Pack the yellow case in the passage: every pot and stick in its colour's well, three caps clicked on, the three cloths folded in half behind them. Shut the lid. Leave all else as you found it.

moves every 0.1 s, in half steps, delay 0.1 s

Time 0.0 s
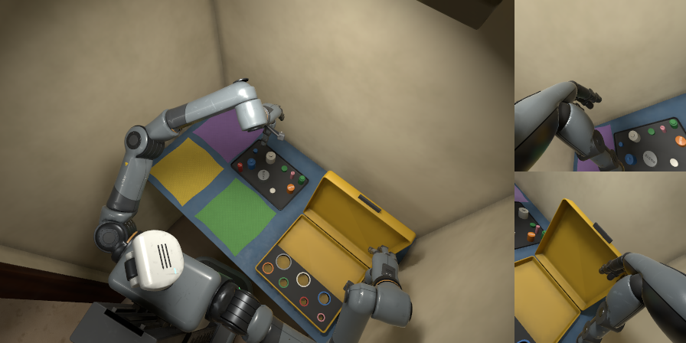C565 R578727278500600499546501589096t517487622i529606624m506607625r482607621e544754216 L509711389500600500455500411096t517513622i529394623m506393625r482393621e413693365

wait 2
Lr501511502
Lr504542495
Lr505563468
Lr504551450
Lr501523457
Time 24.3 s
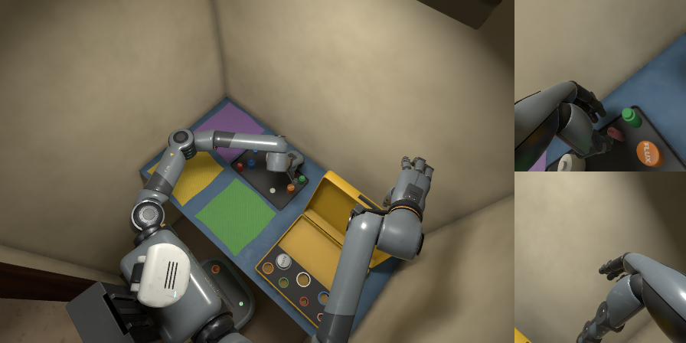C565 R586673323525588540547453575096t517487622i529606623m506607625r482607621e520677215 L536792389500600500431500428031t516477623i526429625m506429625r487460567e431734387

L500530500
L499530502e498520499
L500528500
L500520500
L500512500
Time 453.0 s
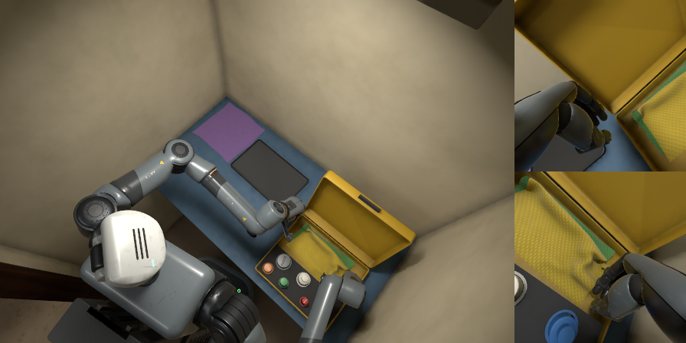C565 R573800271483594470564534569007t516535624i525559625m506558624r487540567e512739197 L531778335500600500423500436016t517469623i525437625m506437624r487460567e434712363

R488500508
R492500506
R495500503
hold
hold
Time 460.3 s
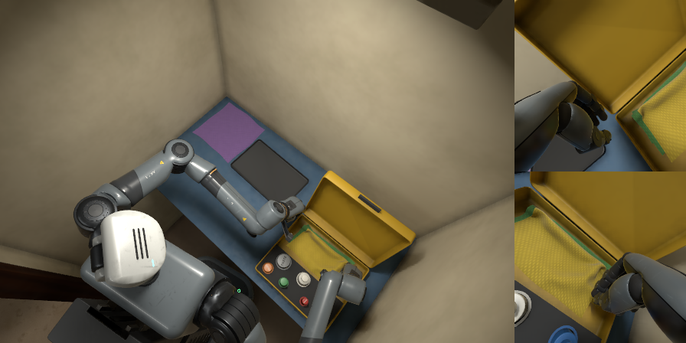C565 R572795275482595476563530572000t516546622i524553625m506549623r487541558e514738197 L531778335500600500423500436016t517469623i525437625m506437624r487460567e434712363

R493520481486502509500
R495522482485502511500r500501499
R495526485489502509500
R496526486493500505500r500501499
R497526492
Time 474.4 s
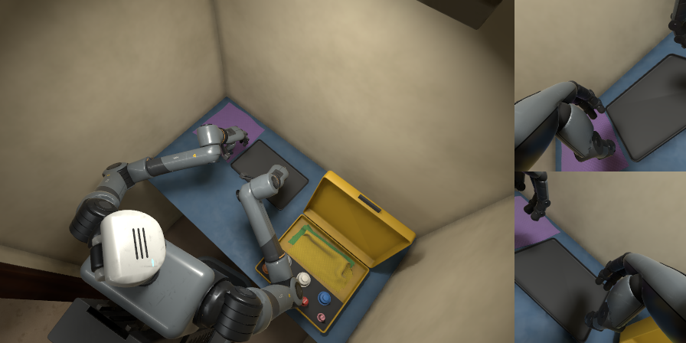C565 R512770368497600502556500583049t516514624i526579625m506579624r487540567e519757266 L475769407499600503427501432047t517485623i526421625m506421624r487460567e375742359

R458498567503498503500 L456500562502498501500
R458498567 L456500562502498501500
R458498567503498503500 L457498564502498501500
R459498565e492472557 L459498562502498501500
R459498565503500503500e509458559 L457496564503498503500
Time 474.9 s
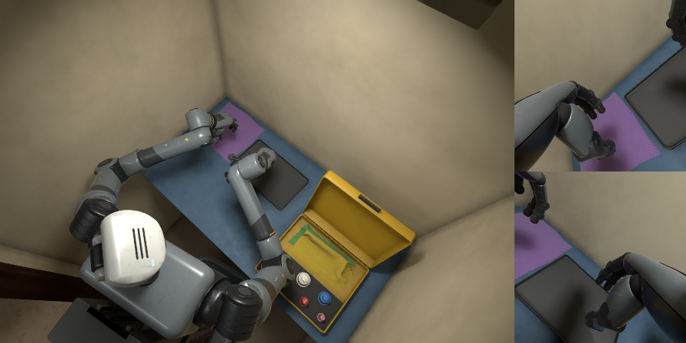C565 R500769386495600503555501583049t516514624i526579625m506579624r487540567e513754283 L464769424497600503428500431047t517485623i526421625m506421624r487460567e370738361

R462498562503500503500e515452556 L460498561
R465498558e505458552 L462498555
R471498549503498503500e500464543 L469500545502498501500
R475498537e502468534 L477498536
R483498525e503474524 L483498525
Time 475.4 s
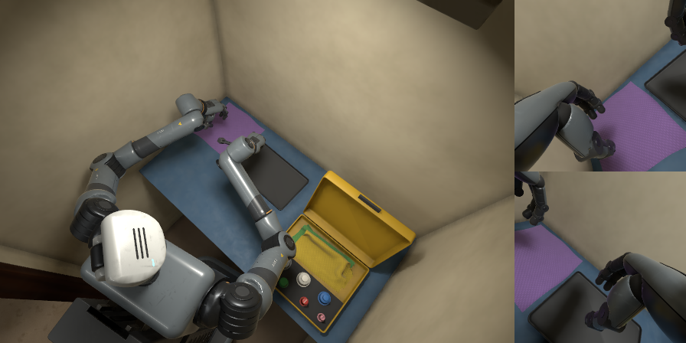C565 R490769403493600504555500584049t516514624i526579625m506579624r487540567e514741299 L453769440496600505429500430047t517485623i526421625m506421624r487460567e368733364

R490500515e502484515 L490498515
L495500506
hold
hold
R499500507e502492507 L499500504
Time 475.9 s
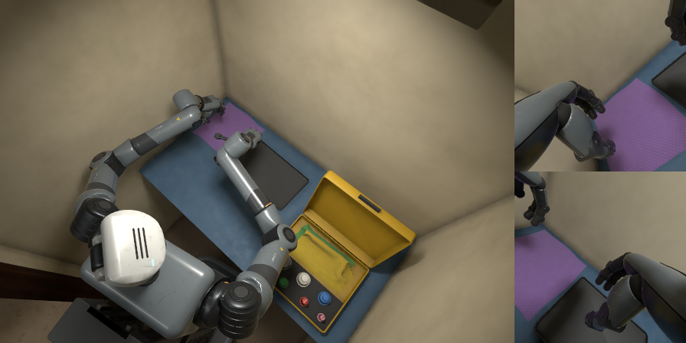C565 R488769406493600505555500584049t516514624i526579625m506579624r487540567e515739301 L451769443496600505429501430047t517485623i526421625m506421624r487460567e368732365

R497500516e504482514 L497500513502500501500
R493500526502502501500e500474521 L494500524502498501500
R490502536500502503500e488474526 L492502533503498503500
R487500542 L491502537
R484500545503502503500 L490502539504498501500
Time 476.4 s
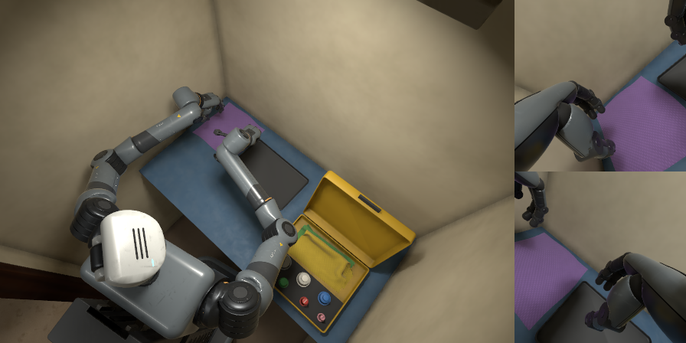C565 R487769411492600505555500583049t516514624i526579625m506579624r487540567e514734305 L449769448494600506430501429047t517485623i526421625m506421624r487460567e370731366

R486500546503502503500 L488500540504498501500
R489502546503502503500 L488502540
R487502545 L490502542504498501500
R486504546503502503500 L488502540
R486502543e459462531 L490500539503498503500
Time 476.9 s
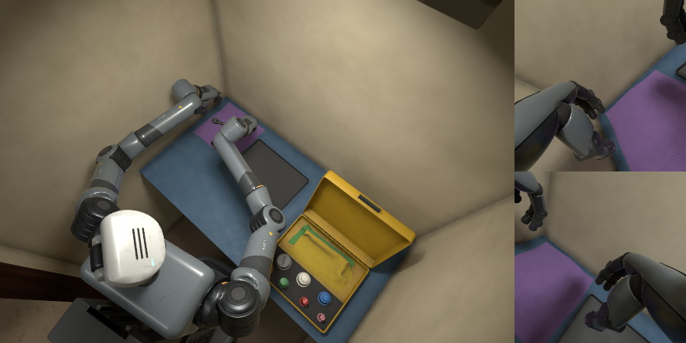C565 R483770424490599506557500582049t516514624i526579625m506579624r487540567e504727314 L446770459493599509431502428047t517485623i526421625m506421624r487460567e375729369

R487502539502502501500e465456528 L491500535503498503500
R492500530e469462520 L493502526
R496498520e475474513 L495500517503500500500
R498498509502500501500
hold
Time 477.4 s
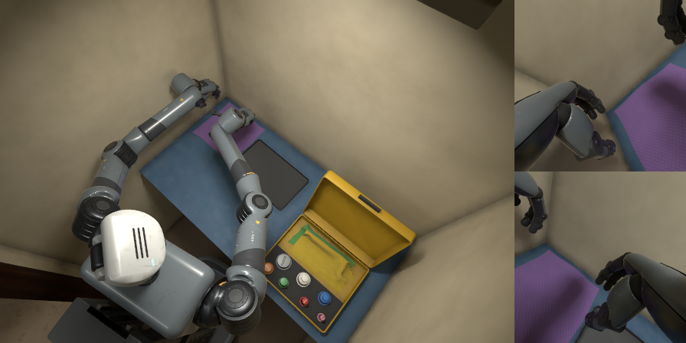C565 R481770433489599507557501582049t516514624i526579625m506579624r487540567e494718321 L444770467492599511431502427047t517485623i526421625m506421624r487460567e380726371

hold
hold
hold
R500508500e500508500 L500506500e499502502
R500520500e500520500 L500518500e499514502
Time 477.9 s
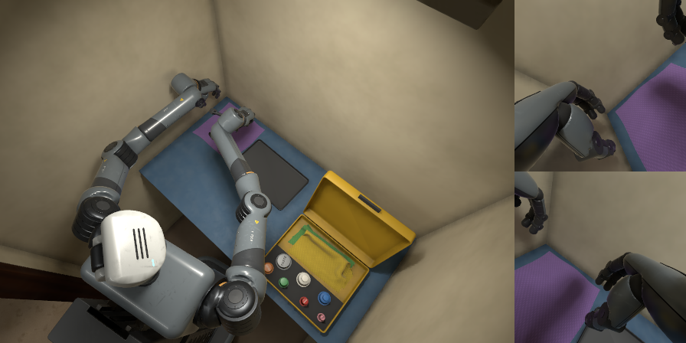C565 R481770433488599508557500582049t516514624i526579625m506579624r487540567e494717321 L444770467492599511431503427047t517485623i526421625m506421624r487460567e380726371

R500532500e500534500 L500532500e499530502
R500544500e500542500 L500546500e500542500
R500554500e496548499 L500554500e504548498
R500552500e496546499 L500552500e504546498
R498544499e498542499 L500544500e500542500
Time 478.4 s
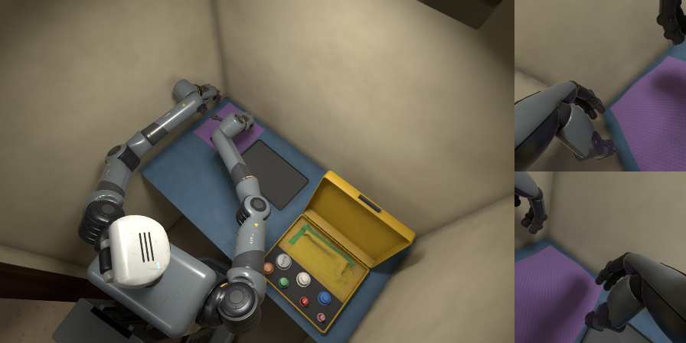C565 R481780433488599508557500582049t516514624i526579625m506579624r487540567e493726321 L444780467492599511431503427047t517485623i526421625m506421624r487460567e380735371

R498540499e500540500 L498540499e500540500
R500536500e500538500 L500536500e500538500
R500536500e500540500 L500538500e500538500
R500538500e502540501 L500538500e500540500
R500542500e500542500 L500540500e500542500
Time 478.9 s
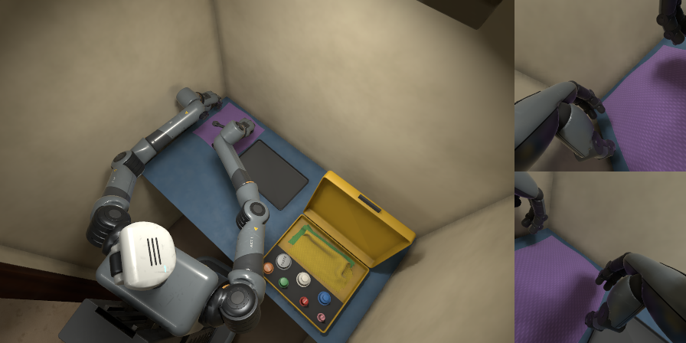C565 R481791433488599508557500582049t516514624i526579625m506579624r487540567e493737321 L444791467492599511431503427047t517485623i526421625m506421624r487460567e380745371

R500542500e500542500 L500542500e500542500
R500542500e500544500 L500542500e500542500
R500538500e503544500 L500538500e500542500
R500532500e506542500 L501532498e499540502
R501520498e506528500 L500520500e499528502
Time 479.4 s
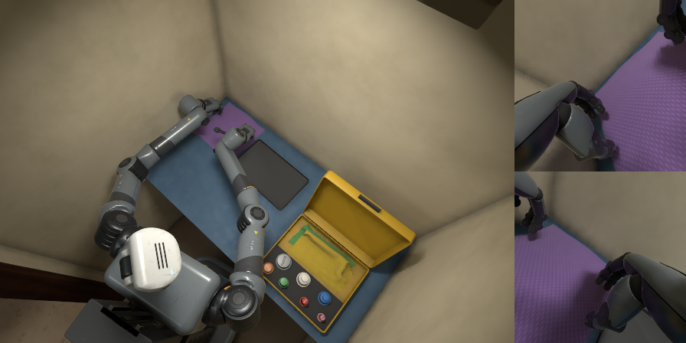C565 R480802434488599508557500582049t516514624i526579625m506579624r487540567e493749321 L444802467492599511431503427047t517485623i526421625m506421624r487460567e380757371

hold
hold
L500500497
hold
R500502500
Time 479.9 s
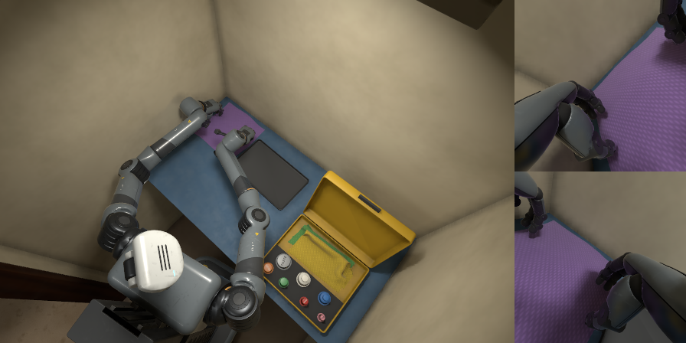C565 R481805433488599508557500582049t516514624i526579625m506579624r487540567e494752321 L444805467492599511431503427047t517485623i526421625m506421624r487460567e380760372

R500502500
R502504501501500498500 L503502500
R503506503e501498498 L504506501
R502506504504502498500e504496501 L506508502
R505506504504502498500e506496500 L503508503
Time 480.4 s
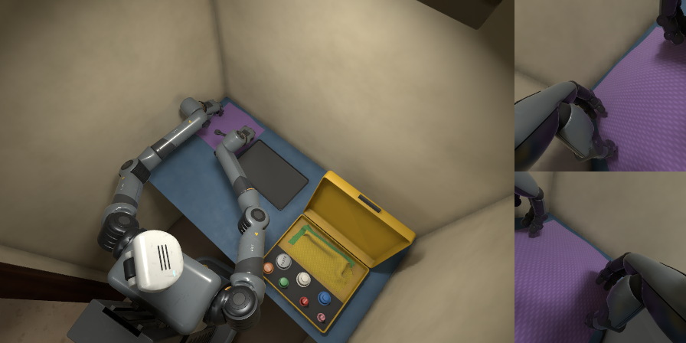C565 R481806434489599509558499582049t516514624i526579625m506579624r487540567e494752321 L445806468492599511431503427047t517485623i526421625m506421624r487460567e381761372

R503506503504500498500e506498502 L503508503502500501500
R502504501e503498503 L504506501
R500502500501500498500
hold
R500500500
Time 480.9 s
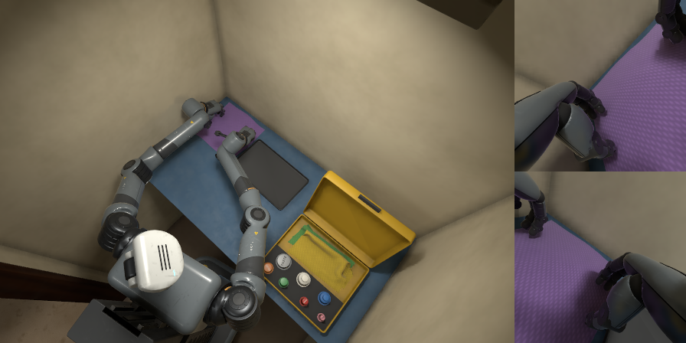C565 R482807435491599511558496581049t516514624i526579625m506579624r487540567e495752321 L445807468491599512431503427047t517485623i526421625m506421624r487460567e382761372

hold
hold
R498502499 L500502500
R498504499 L500504500
R500506500e503492503 L500506500
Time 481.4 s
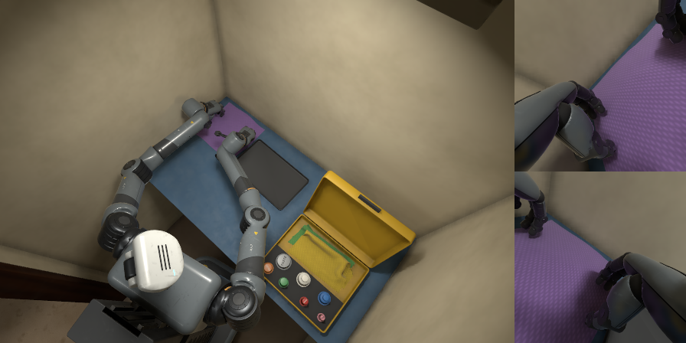C565 R481807435491599511558496581049t516514624i526579625m506579624r487540567e495752321 L445807468491599512431503427047t517485623i526421625m506421624r487460567e382761372

R500506500e505490504 L498506499
R500506500e503494503 L498506499
R500506500e502496501 L500506500
R503504500e502494501 L500506500
R501504498e502494501 L501504498
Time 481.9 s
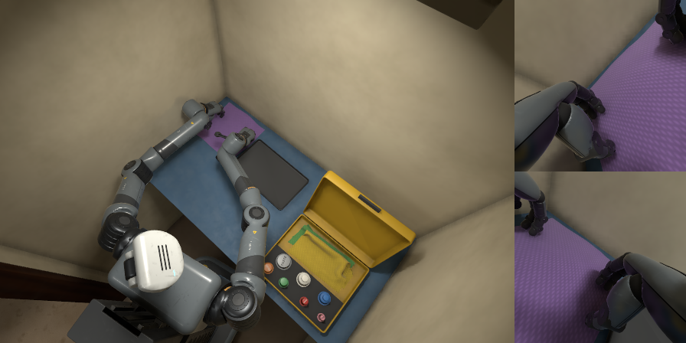C565 R481809435491599511558496581049t516514624i526579625m506579624r487540567e495750321 L445809468491599512431503427048t517485623i526421625m506421624r487460567e382762372

Re502498501
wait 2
Rt500500499
Lt501501500
R502504501 L500504500
L500506500
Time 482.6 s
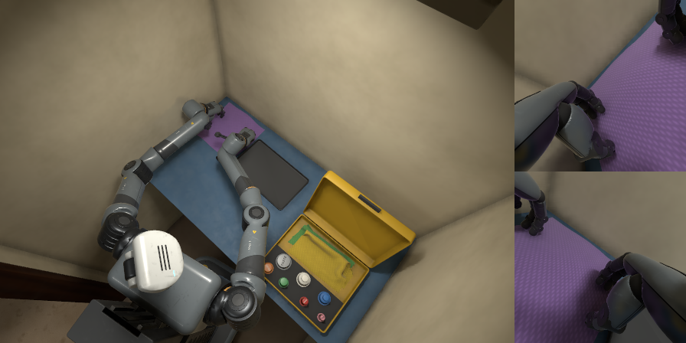C565 R481809435491599511558496581049t517514623i526579625m506579624r487540567e495749322 L445809468491599512431503427048t516485623i526421625m506421624r487460567e382761371

R500506500e502494501
Re503492503 L500508500t501501501
Rt500501501
Rm500499501
hold
Lt501502500
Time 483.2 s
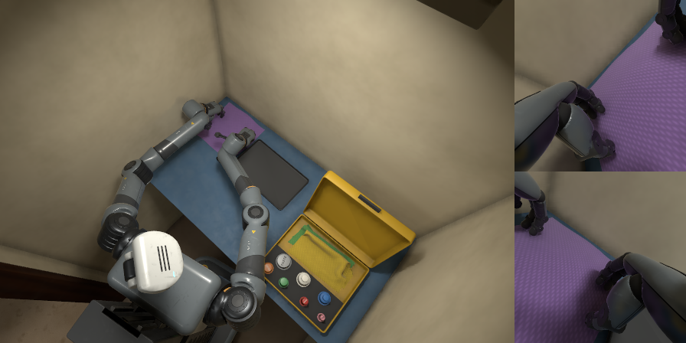C565 R481809435491599511558496581048t517514624i526579625m506579625r487540567e496748322 L445809468491599512431503427047t516485624i526421625m506421624r487460567e383761372

Rt500503500i500497500m500497500 Lt501498500i500503500m500502500
Rt500505500i500495500m500494500 Lt501495500i500505500m500504500
Lm500504500
Rt500505500i500495500 Li500505500m500504501
Rt500505499i500496500m500500499 Lt501495500i500505500m500504501
Lt501494500m500504500
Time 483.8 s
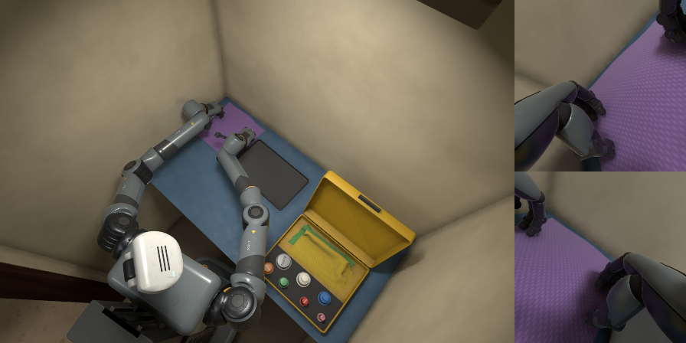C565 R481809434491599512558496581041t517517624i526572625m506577625r487540567e496748322 L445809468491599512431503427041t516484624i526426625m506426625r487460567e382761371

Rt500505500i500498500
Rt500505500 Lt501497500i500501500
Lt502485498i499507499m500506499r500500499
Rt500507499i500497500m500497500 Lt503474494i499512498m500511497r500500497
Rt501521495i499491498m500490498r500500497 Lt503471492i499513497m500512496
Rt503533490i499485496m500484496 Lt502484496m500508498r500500497
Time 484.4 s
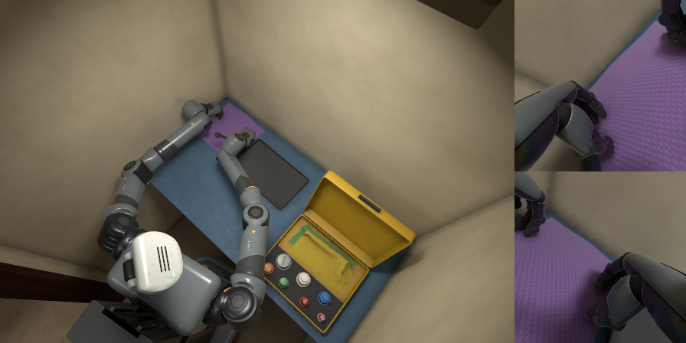C565 R481809434491599511558496581037t517519624i526569624m506577624r487540567e496748322 L445809468491599512431503427014t518466621i525434624m506437623r487460565e383762371

Rt503530490i499486496m500485496r500500497 Lt499516504i501493501m500491503r500500503
R498504499t501512496i499492498m500490498r500500497 Li501489502r500500503
Rt499497503i500497501m500498501r500500497 L496506499i501488502m500490502
R499504502t499493504i500498501r500500497 Lt499509502i501490502
Rt499492504i500499501m500501502r500500497 L499508502t499507501i501492501
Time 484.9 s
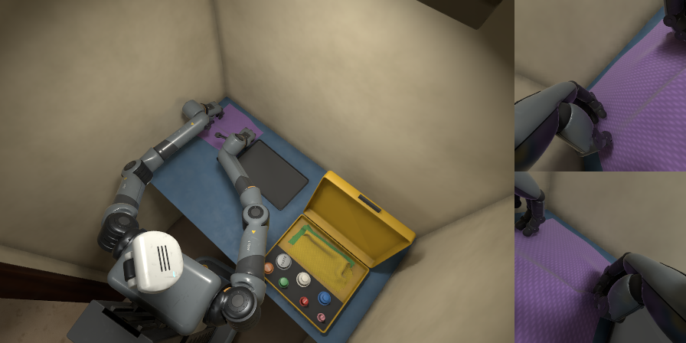C565 R482810434491599512558496581000t518546617i524557622m506563622r487540562e496748322 L445809468492599512431503427024t518472623i526431624m506431624r487460566e382762371

Rt499493503 L499508502t499508501
R500502500t499494503r500501498 Lt499508501
Rt500495502 Li500496501
Rr500501500 Lt499507501i500498501
Rt500497501i500500501r500500502 Lt499507501i500500501
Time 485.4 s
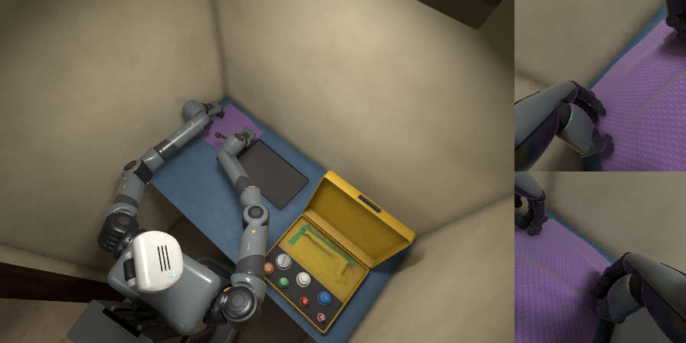C565 R482810435491599511558496581007t517536622i524557623m506563623r487541558e496748322 L446809468492599512431503427032t517476623i526425625m506429624r487460566e383761371

Rt500497501i500501501m500502502r500500503
R502502501r500500504 L497508500499500502500i500501500
R502500501499500502500 L497504500497500503500i500502500
R500496503497500503500i500499500r500499503e500488506 L499500502496500505500t500502500
R502492504496500502500e498478506 L499496502t500499499i500503499
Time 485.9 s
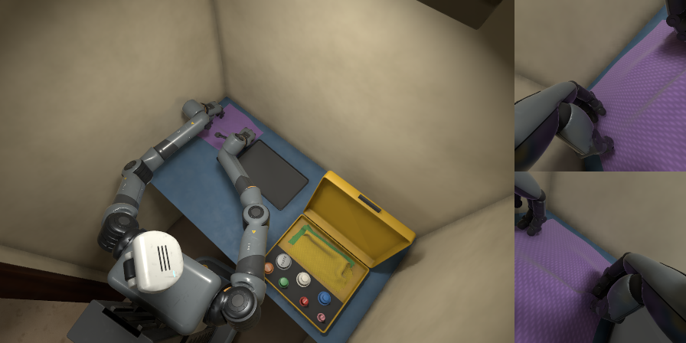C565 R482809434490599511558497581009t517534623i524558624m506563624r487541563e496747322 L446809468491599511431502427037t516482624i526425626m506429624r487460566e383761372

R503490503496500502500m500501500e498482506 L499494502497498503500t501496499i500504499
R500490500t499498500i500502500m500498500r500500503e499486504 L499490502497498503500i500504499
R500492500499500502500t499493500i501511500m500503500 Lt500497500i500501500
Rt500490500i501513500m500507500 L501496498
hold
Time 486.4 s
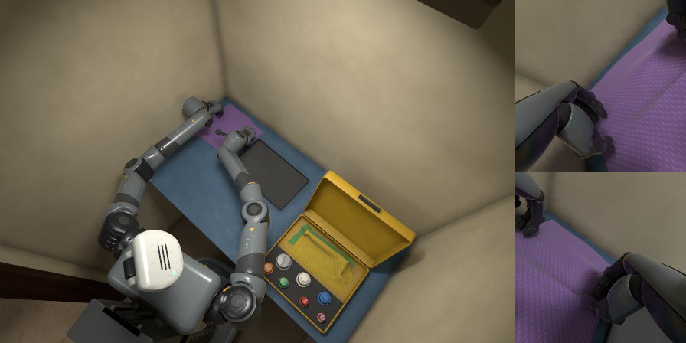C565 R482807435489599508558500581018t517530623i525563624m506565625r487540567e495744323 L445807468489599509432499427031t517478623i526430625m506429624r487460566e384760372

hold
R502500501t500499500i500501500m500500501 Lt500501500i500499500m500499500
Rm500499500 L498498499t500507500i501493500m500493500
R503500503e495492503 Lt500509500i501492500m500492500
R503500505e492488503 L498500499t500507500
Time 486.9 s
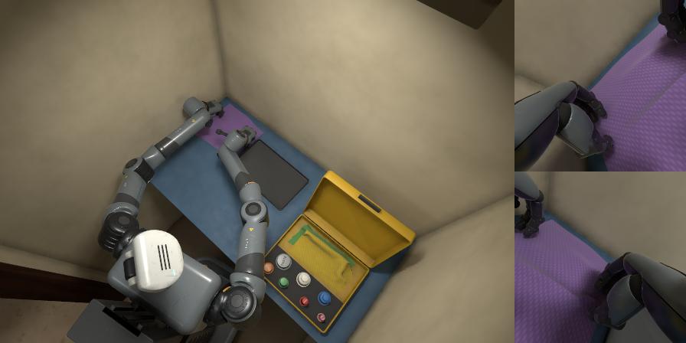C565 R482807435489599508558500581030t517524623i526570624m506570625r487540567e495744323 L445807468489599509432499427035t517479624i526427625m506427624r487460566e384760372

Rm500501500e492492503
R503498503 L498500499
hold
R500500500
hold
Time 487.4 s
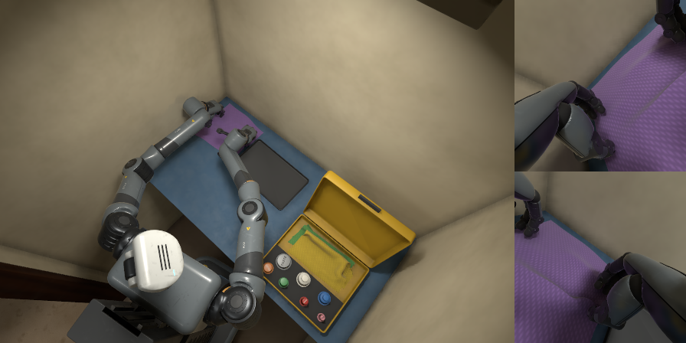C565 R483807436489599508558500581030t517524623i526570624m506570625r487540567e493743324 L445807468489599509432499427047t516486624i526421625m506421624r487460566e383760372

hold
hold
R498500499 L500502500
R497502497e507490501
R497504495e513490501 L500504500
R497502495 L500504500501500498500
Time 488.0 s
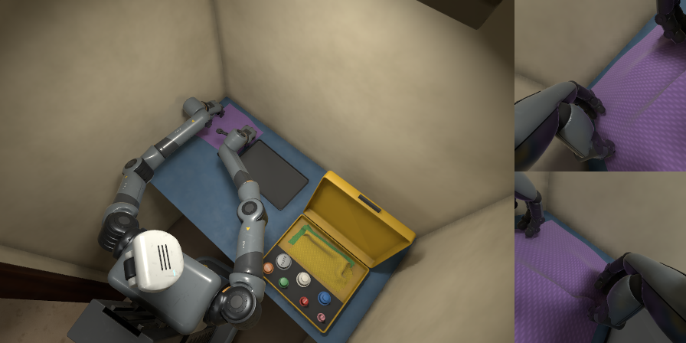C565 R482808436489599509558499581030t517524623i526570624m506570625r487540567e494741324 L445808468489599509432499427047t516486624i526421625m506421624r487460566e384760372

R498504496 L501504498
R497506497 L498506499
R498506499 L500504500
R500506500 L500504500
R500506500 L500506500
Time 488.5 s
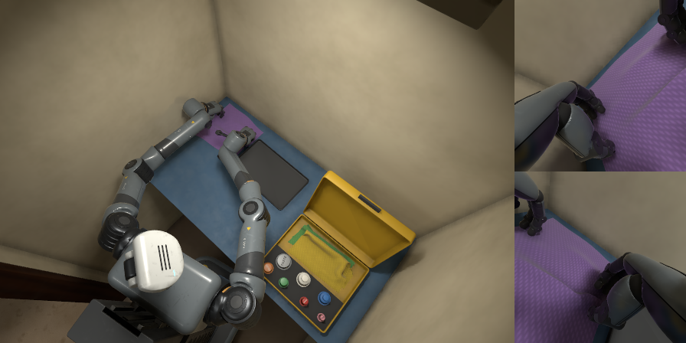C565 R482809435489599508558500581030t517524623i526570624m506570624r487540567e494742324 L445809468489599510432500427047t516486624i526421625m506421624r487460566e383761372

R500508500
L500506500500500500500
L500506500
hold
hold
